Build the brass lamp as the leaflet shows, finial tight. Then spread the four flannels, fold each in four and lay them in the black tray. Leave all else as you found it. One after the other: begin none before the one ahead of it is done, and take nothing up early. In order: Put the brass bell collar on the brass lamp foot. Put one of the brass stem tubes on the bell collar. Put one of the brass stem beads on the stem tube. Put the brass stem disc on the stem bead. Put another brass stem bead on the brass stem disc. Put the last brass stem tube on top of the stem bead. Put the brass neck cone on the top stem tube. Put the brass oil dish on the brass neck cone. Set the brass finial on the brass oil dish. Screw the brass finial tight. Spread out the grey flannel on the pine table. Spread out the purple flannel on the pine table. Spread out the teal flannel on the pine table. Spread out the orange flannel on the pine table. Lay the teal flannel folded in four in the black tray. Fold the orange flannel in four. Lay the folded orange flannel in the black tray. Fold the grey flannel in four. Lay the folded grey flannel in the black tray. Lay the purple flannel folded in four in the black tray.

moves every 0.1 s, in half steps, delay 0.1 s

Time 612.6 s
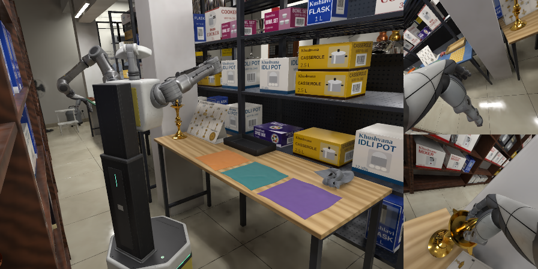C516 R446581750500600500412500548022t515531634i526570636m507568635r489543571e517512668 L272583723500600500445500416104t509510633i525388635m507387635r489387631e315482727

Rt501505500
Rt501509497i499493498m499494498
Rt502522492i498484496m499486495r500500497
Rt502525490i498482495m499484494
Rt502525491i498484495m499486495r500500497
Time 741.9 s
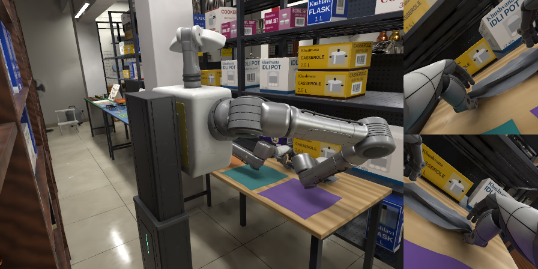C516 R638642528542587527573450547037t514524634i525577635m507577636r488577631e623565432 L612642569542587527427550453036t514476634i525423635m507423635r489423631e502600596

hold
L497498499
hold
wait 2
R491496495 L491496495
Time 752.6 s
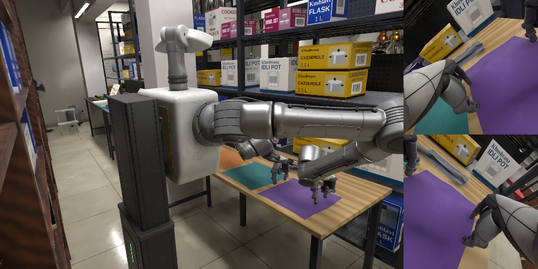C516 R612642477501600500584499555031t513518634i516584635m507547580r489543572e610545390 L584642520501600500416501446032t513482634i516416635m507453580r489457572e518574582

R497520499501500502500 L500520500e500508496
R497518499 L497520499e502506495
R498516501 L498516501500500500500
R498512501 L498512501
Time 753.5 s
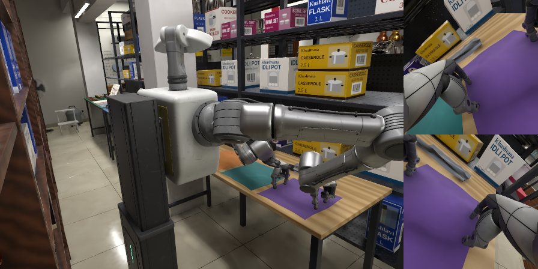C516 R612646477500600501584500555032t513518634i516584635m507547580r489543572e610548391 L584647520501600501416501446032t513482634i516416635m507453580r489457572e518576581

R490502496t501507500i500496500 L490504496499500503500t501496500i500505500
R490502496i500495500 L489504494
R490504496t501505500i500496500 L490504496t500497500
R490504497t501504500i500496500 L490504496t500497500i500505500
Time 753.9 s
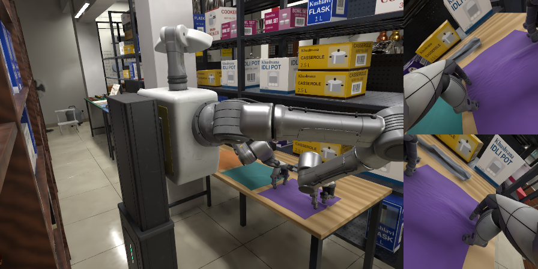C516 R610646476500600501584500555023t514524634i517580635m507547580r489543572e610549390 L583647519500600500416500446027t514478634i516418635m507453580r489457572e518576581

R490504497t501504500i500496500 L490504496
R491504495t501503500i500496500 L490504496t500497500i500505500
R491504495t501503500i500495500 L490504496t501497500i501506500
R490504496t501503500 L490504496
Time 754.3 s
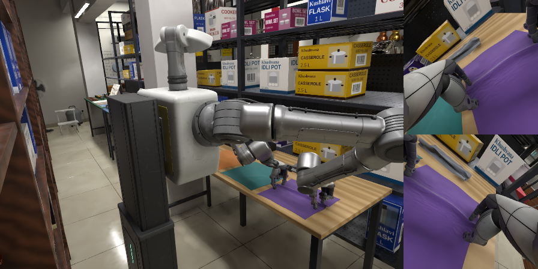C516 R609646475500600501584499555017t515529634i516577635m507547580r489543572e610549389 L581646518500600500416501445022t514474634i516420636m507453580r489457572e518577581

R490504496i500495500 L490504496t500497500i500506500
R491504495t501502500i500495500 L490504496i500506500
R491504495t500502501i500495500 L490504496t500497501i500506500
R491504493i500494500 L490504496i500507500
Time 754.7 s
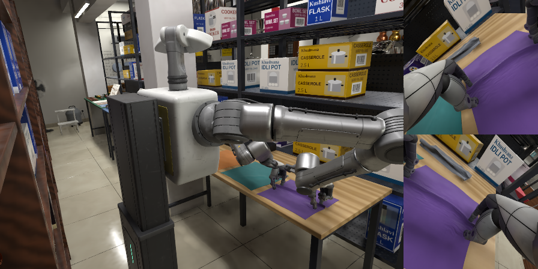C516 R608646475501600501584499555011t516533634i516573636m507547580r489543572e609550388 L580646518500600500416501446017t515472634i516424636m507453580r489457572e518577580

R491504493t500502501i500494500 L490504496t501496500i501507499
R490504496t500503500i500494500 L490506496t501495500i501508500
R490504496t501503500i501494500 L490504497t501495500i501507500
Rt501503500i501493500 L490504497
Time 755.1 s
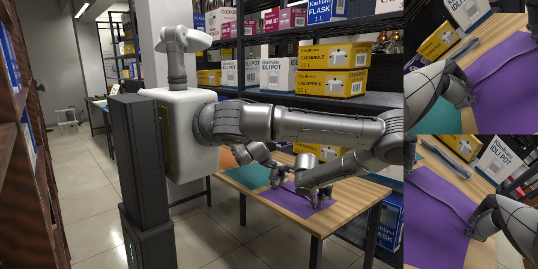C516 R606646474501600501584499555003t516538634i517567636m507547580r489543572e609550388 L579646517500600500416500446008t516466634i517431636m507453580r489457572e517578580

R494504496t501503500i501493499 Lt501496500i501507500
Rt501504500 Lt501495500i501507500
Ri500498499 Lt501495500i501508499
Rt501504500 Lt501495500i501509499
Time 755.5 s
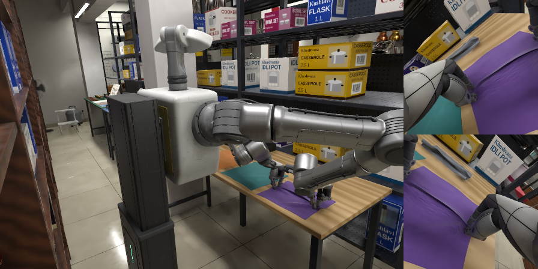C516 R606646474500600501584499555000t517540634i517563636m507547580r489543572e609550387 L578646517500600500416500446000t517461635i517437636m507453580r489457572e517578580

Rt501505500 L496506500t501495500i501508499
Rt501505500 Lt501495500i500502500
Rt500502499 Lt501494499i500501499
Rt501507497i501492498m500500499r500500499 Lt501496499i501506499
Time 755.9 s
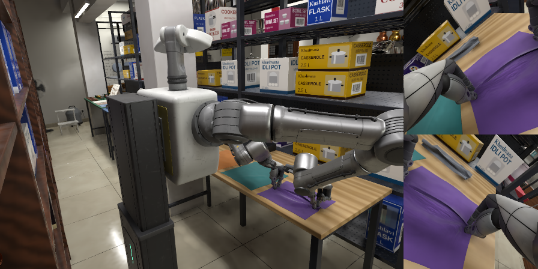C516 R606646473500600501584499555000t517542635i517564636m507547580r489543572e609550387 L578646516500600500416500446000t517459635i517439637m507453580r489457572e517578580

Rt501513496i502486496m500500496r500500497 Lt501491497i502512497m500500498r500499498
Rt502516495i503484495 Lt502486495i503518494m500500496r500500497
Rt502515495m500500497r500500497 Lt502482494i503519493r500500497
Rt501514495m500500497r500500497 Lt502482494m500500497r500500497
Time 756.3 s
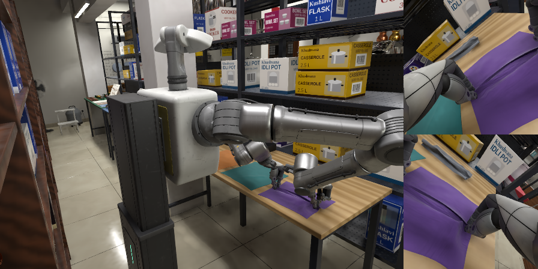C516 R606646474500600501584499555000t518545634i518561636m507547576r489543569e609550387 L578646516500600500416500446000t517459635i518443636m507452577r489457569e517578580

Rt501514495m500500497r500500497 Lt502480494i503518494m500500497r500500497
Rt501514495i502485494m500500497r500500497 Lt502481494m500500497r500500497
Rt501514495m500500497r500501497 Lt502481494m500500497r500500497
Rt501514495m500500497r500501497 Lt502481493m500500497r500499497
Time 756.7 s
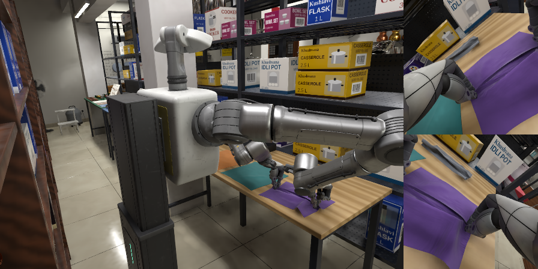C516 R606646474500600501584499555000t518545634i518561636m507547573r489544565e609550387 L578646516500600500416500446000t517459635i518443636m507452573r489457565e517578580

Rt501514495m500500497r500501497 Lt502481493m500500497r500499497
Rt501514495m500500497r500501497 Lt502481493m500500497r500499497
Rt501514495m500501497 Lt502481494m500500497
Rt501513495r500501499 Lt502481494m500499497r500499498
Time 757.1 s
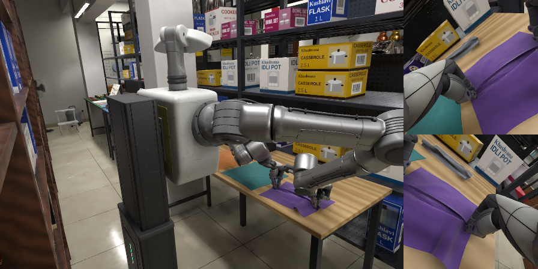C516 R606646474500600501584499555000t518545634i518561636m507548569r489545561e609550387 L578646516500600500416500446000t517459635i518443636m507452570r489455562e517578580

R499502498t501513495r500502499 L496504501t502481494
R500498500t501513495e503492507 L499500503t502481493r500498499
R500490500t501513495 L499494503t502481493
R500484500t501513495 L497486503t502481493
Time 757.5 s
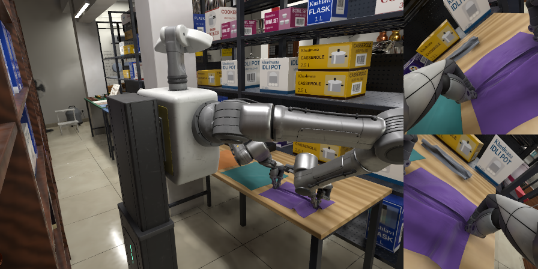C516 R606646474500600501584499555000t518545634i518561635m507548568r489547560e609549388 L578646517499600500416499446000t517458635i518443636m507451568r489453560e517577580

R500480500t501513495 L497480503t502481493
R500478500t501513495 L497478503t502481493e504482505
R500478500t501513495 L499480503t502481493
R501480502t501513495 L500480504t502481493
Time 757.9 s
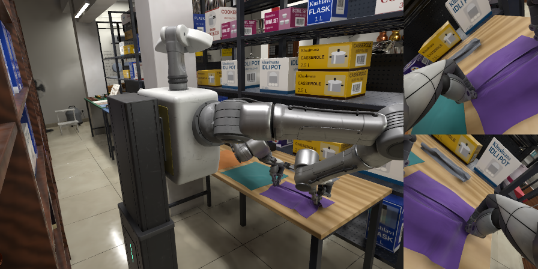C516 R607641474500600501584499555000t518545634i518561635m507548568r489547560e609546387 L579642517500600500416500446000t517458635i518443636m507451568r489453560e518574581

R502480499t501513495 L500480504t502481493
R502480499t501513495 L499480503t502481493
R500480500t501513495 L497480503t502481493
R500480500t501513495 L498480505t502481493
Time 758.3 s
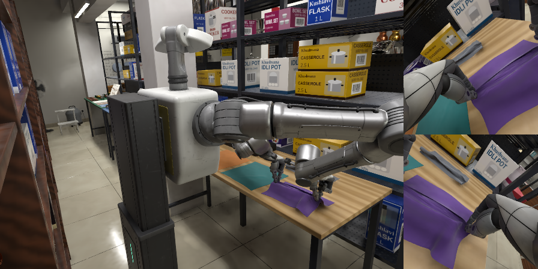C516 R607637474500600501584499555000t518545634i518561635m507548568r489547560e609543386 L579637517500600500416500446000t517459635i518443636m507451568r489453560e518572582

R502484499t501513495 L498484505t502481493
R502488499t501513495 L499486503t502481494
R500492500t501513495 Lt502481494
Rt501513495 Lt502481493
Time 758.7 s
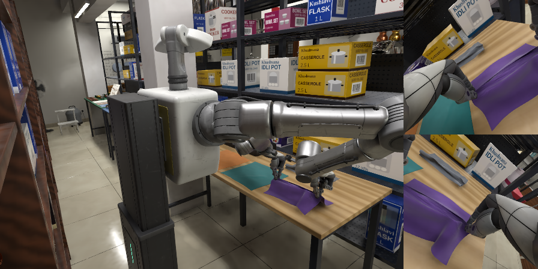C516 R608635474500600501584500555000t518545634i518561635m507548568r489547560e609541385 L579635518499600500416500446000t517458635i518443636m507451568r489453560e518571583

Rt501513495 Lt502481493
Rt501513495 Lt502481493
Rt501513495 L496498501t502481493
R500492500t501513495 L497492503t502481493
R502484499t501513495 L500486504t502481493
R505476502t501513495e500476504 L503478507t502481493e502480506
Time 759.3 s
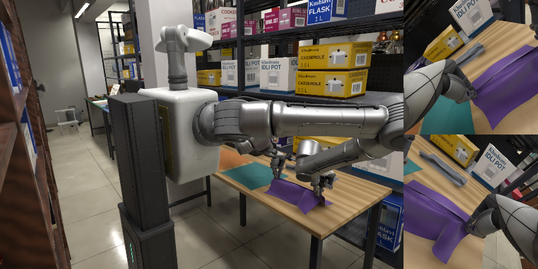C516 R608633474500600501584500555000t518545634i518561635m507548568r489547560e608540385 L580633518500600500416500446000t517458635i518443636m507451568r489453560e518570583

R508470503t501513495 L504470509t502481493e503474507
R509466505t501513495 L504464511t502481493e501474508
R508464503t501513495 L506464509t502481493e501476508
R512464504t501513495 L508466510t502481493e501474508
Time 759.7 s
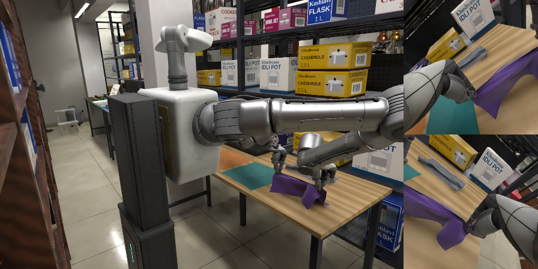C516 R610626475500600501584499555000t518545634i518561635m507548568r489547560e608534385 L581626519500600500416500446000t517458635i518443636m507451568r489453560e519565584

R513468506t501513495 L509468512t502481493
R516472509t501513495 L512472515t502481493
R519474510t501513495 L515476516t502481493
R522478513t501513495 L518480519t502481493
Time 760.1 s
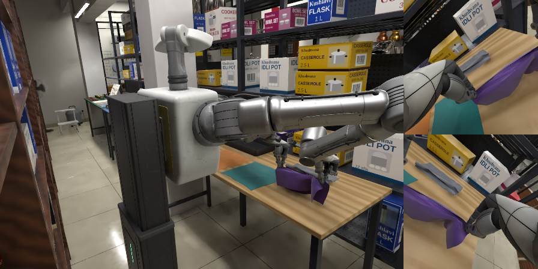C516 R614621477500600501584500555000t518545634i518561635m507548568r489547560e608529385 L585621522499600500416499446000t517458635i518443636m507451568r489453560e520560585

R527482515t501513495 L523482521501500497500t502481493
R528486517t501513495 L526484522t502481493
R528486517t501513495 L524486523500500500500t502481493
R528484517t501513496 L524486523t502481493
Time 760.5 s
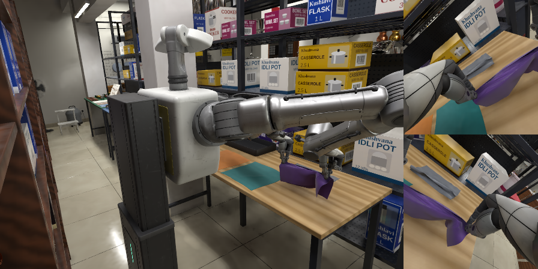C516 R620617481500600501584500555000t518545634i518561635m507548568r489547560e608527387 L591617526500600500416500446000t517459635i518443636m507451568r489453560e519557586

R528484517t501513496 L526486522t502481493e503482501
R528484517t501513495 L526484522t502481493
R528486517t501513495 L523486521t502481493
R525488514t501513495 L521488520t502481493
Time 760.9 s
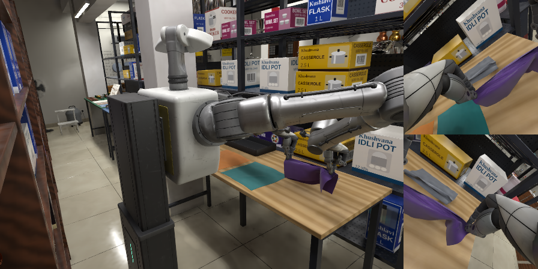C516 R626615485500600501584500555000t518545634i518561635m507548568r489547560e609525390 L597615530500600500416500446000t517459635i518443636m507451568r489453560e520554586

R519490510t501513495e502488516 L515490516t502481493
R509492505t501513495e501490514 L508492510t502481493
Rt501513495e502498510 Lt502481493
Rt501513495 Lt502481493
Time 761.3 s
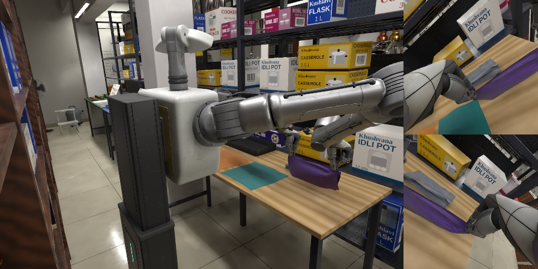C516 R628613487500600501584500555000t518546634i518561635m507548568r489547560e609523392 L600613531500600500416500446000t517459635i518443636m507451568r489453560e520553586

Rt501513495 Lt502481493
Rt501513495 Lt502481493
R500498500t501513495 Lt502481493
Rt501513495 Lt502481493
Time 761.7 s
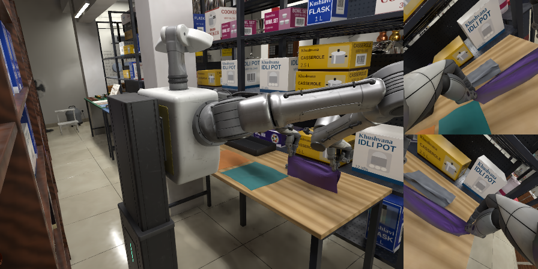C516 R629613487500600501584500555000t518546634i518561635m507548568r489547560e609523392 L600613531500600500416500446000t517459635i518443636m507451568r489453560e520553586

Rt501513495 Lt502481493
Rt501513495 Lt502481493
Rt501513495 Lt502481493
Rt501513495 Lt502481493
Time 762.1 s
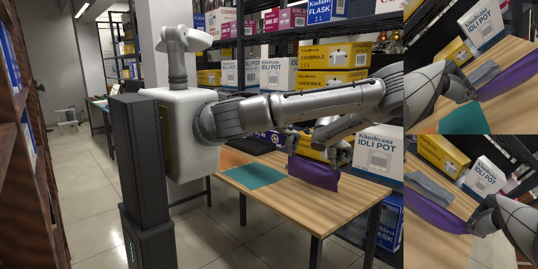C516 R629613487500600501584500555000t518546634i518561635m507548568r489547560e609523392 L600613531500600500416500446000t517459635i518443636m507451568r489453560e520553586

Rt501513495 Lt502481493
Rt501513495 Lt502481493
Rt501513495 Lt502481493
Rt501513495 Lt502481493
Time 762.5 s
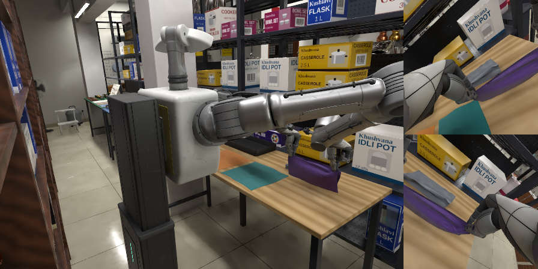C516 R629613487500600501584500555000t518546634i518561635m507548568r489547560e609523392 L600613531500600500416500446000t517459635i518443636m507451568r489453560e520553586

Rt501513495 Lt502481493
Rt501513495 Lt502481493
R500498500t501513495 L497500503t502481493
R506500504t501513495 L503502507t502481493
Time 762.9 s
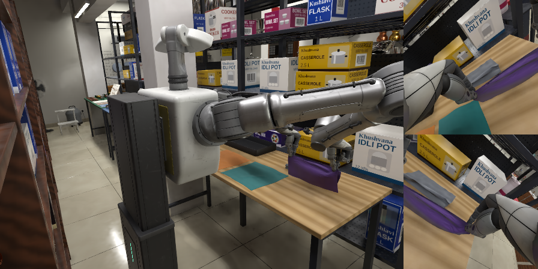C516 R629613487500600501584500555000t518546634i518561635m507548568r489547560e609523392 L600613531500600500416500446000t517459635i518443636m507451568r489453560e520553586

R512504508499500498500t501513495 L511504511501500497500t502481493
R518506512501500497500t501513495 L517504515503500497500t502481493
R521508515502500495500t501513495 L519508516503500497500t502481493
R520510513t501513495 L519510516503500497500t502481493
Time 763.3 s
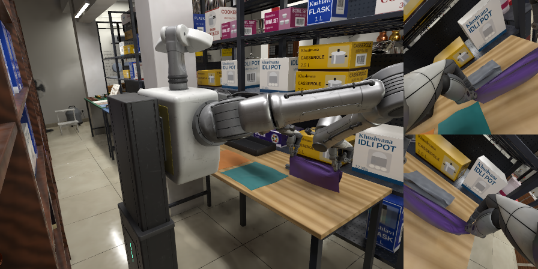C516 R633615490502600502584498555000t518546634i518561635m507548568r489547560e610525394 L604615534502600501416502446000t517459635i518443636m507451568r489453560e521554585

R514514509502500495500t501513495 L513514512502500495500t502481493
R506518504503502492500t501513495 L505518507503500492500t502481493
R497522499505502491500t501513495 L496524501505500491500t502481494
R491526495505500491500t501513495 L490528497505500491500t502481494e500520496
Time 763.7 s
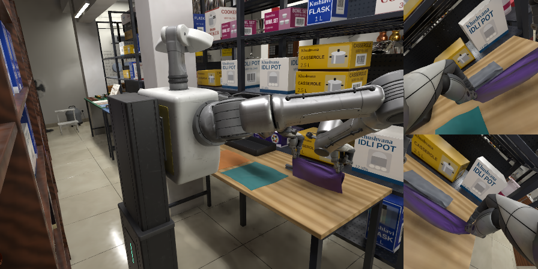C516 R635619491506600504584493554000t518546634i518561635m507548568r489547560e611530395 L606619535506600504416507446000t517459635i518443636m507451568r489453560e521558585

R486528493507500491500t501513495 L486528493505500491500t502481493
R484528491507500491500t501513495 L482526492505500491500t502481493
R480524488505500491500t501513495 L479526491507500491500t502481493
R478524487505500491500t501513495 L476522488507500491500t502481493
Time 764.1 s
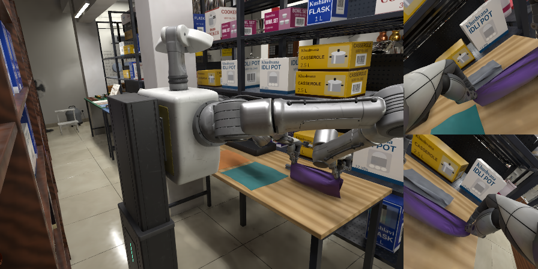C516 R632625489512599508583485554000t518546634i518561635m507548568r489547560e611538392 L603625534512599508417515446000t517459635i518443636m507451568r489453560e520563584

R477522485507500491500t501513495e498530490 L475522486505500491500t502481493
R474522484507500491500t501513495 L475522486505500491500t502481493
R474522484505500491500t501513495 L476522488505500491500t502481493
R477524485505500491500t501513495 L476522488505500491500t502481493
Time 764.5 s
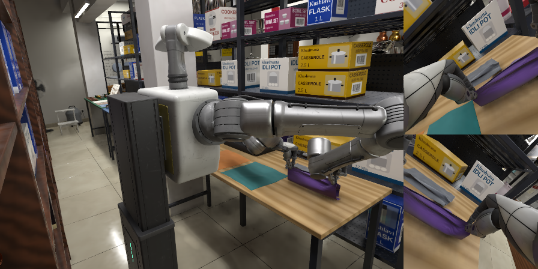C516 R628630486519597513582477553000t518546634i518561635m507548568r489547560e610544389 L599630531519597512418523447000t517459635i518443636m507451568r489453560e519569583

R477522485504500490500t501513495 L476522488505500491500t502481493
R475522486504500490500t501513495 L475522486505500491500t502481493
R475522486505500491500t501513495 L476520488507500491500t502481494e501522491
R474522484507500491500t501513495e495530493 L476522488507500491500t502481494e501522491
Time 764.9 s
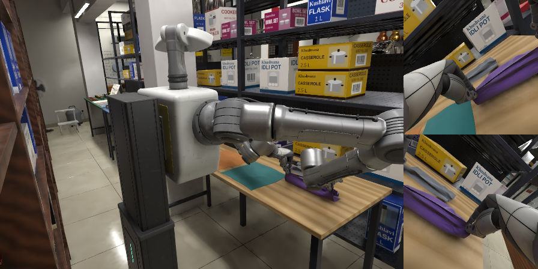C516 R623635484525595516580470552000t518546634i518561635m507548568r489547560e609551387 L594635528526595517420531448000t517459635i518444636m507451568r489453560e518574581

R476522484507500491500t501513495 L475522486505500491500t502481493e500524489
R477522485505500491500t501513495 L475522486505500491500t502480493
R477522485505500491500t501513495 L475520486505500491500t502480493
R475520486505500491500t501513495 L473520487505500491500t502480493
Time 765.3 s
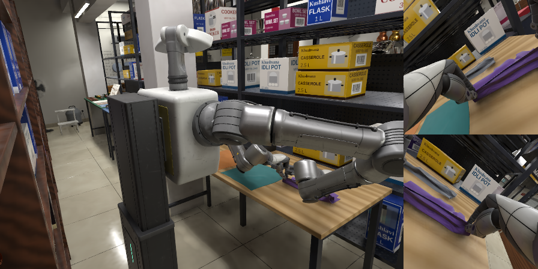C516 R619639481532593521578462550000t518546634i518561635m507548568r489547560e608558386 L590640525532593521422538450000t517459635i518443636m507451568r489453560e517580579

R473518485505500491500t501513495 L473516487505500491500t502480493
R472514483505500491500t501513495 L473514485505500491500t502480493
R474510482505500491500t501513495 L473510487505500491500t502480493e501518487
R480508487505500491500t501513495 L479508489506500493500t502480493e502512488
